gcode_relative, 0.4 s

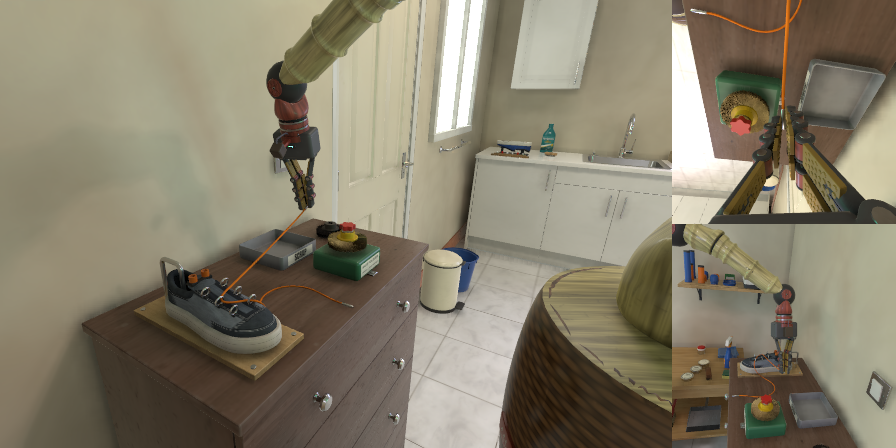R 591 -447 195, -6 -27 -96, 99 -17 -1, 5. Base. Camera 354 389 440, 18 -92 -33, -98 -20 1

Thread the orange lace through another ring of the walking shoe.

G91 G1 X0.2 Y1.1 Z0.4 A0.0 B0.0 C0.0 S0.0
